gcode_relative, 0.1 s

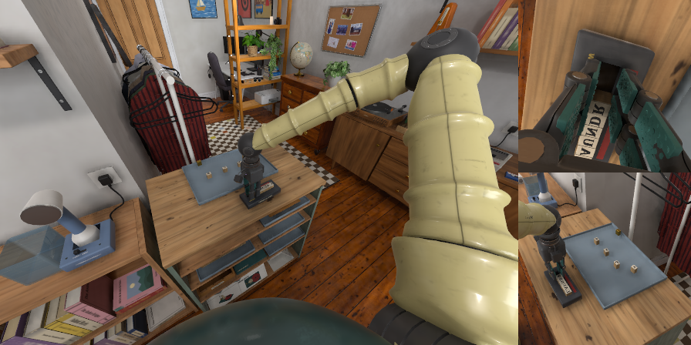R 642 -131 48, -1 -1 -100, 95 32 -1, 21. Camera 131 -22 613, 73 -20 -66, -26 -97 0

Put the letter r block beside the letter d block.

G91 G1 X-0.2 Y-0.1 Z0.5 A0.0 B0.0 C0.0 S37.9
